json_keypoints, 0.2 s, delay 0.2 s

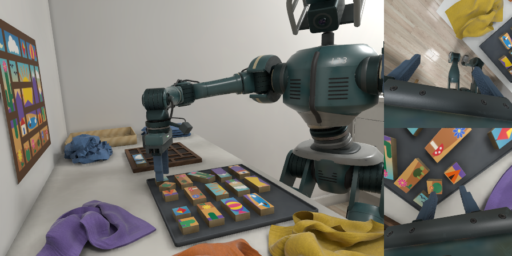R 544 -274 71, 0 0 -100, 84 54 0, 47. L 393 282 295, 0 0 -100, 0 -100 0, 110. Base. Camera 1042 314 338, -72 -67 -18, -67 74 -6
{"right": {"points": [544.3, -274.7, 191.4, 515.7, -292.3, 71.5, 572.3, -256.4, 71.4]}, "left": {"points": [393.4, 282.1, 415.4, 393.5, 217.2, 295.3, 393.4, 347.2, 295.4]}, "base": [0.0, 0.0, 0.000]}

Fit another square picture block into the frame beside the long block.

{"right": {"points": [587.5, -185.1, 184.9, 564.8, -210.0, 64.9, 609.2, -159.8, 64.9]}, "left": {"points": [393.5, 282.4, 415.3, 393.6, 217.4, 295.3, 393.4, 347.4, 295.3]}, "base": [-0.2, 0.0, 0.000]}
